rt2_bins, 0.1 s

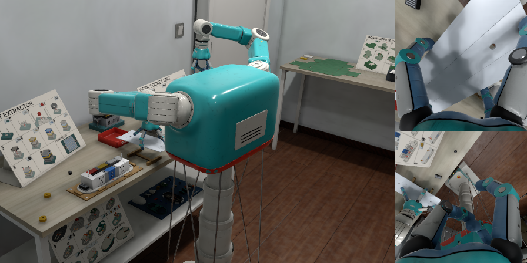R 354 -273 359, 0 0 -100, -100 0 0, 0, tips 0 18 98, 38 0 123, 0 19 87, -38 0 123. L 390 7 86, 0 -2 -100, -99 -11 0, 126, tips 0 92 111, 58 0 123, 0 -98 107, -57 0 123. Base. Camera -849 1152 912, 59 -70 -41, -75 -66 4

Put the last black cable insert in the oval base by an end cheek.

0 128 128 128 128 128 128 255 128 128 128 128 128 128 128 128 128 128 128 128 128 132 131 128 128 133 0 128 128 128 128 128 128 128 128 128 128 128 128 128 128 128
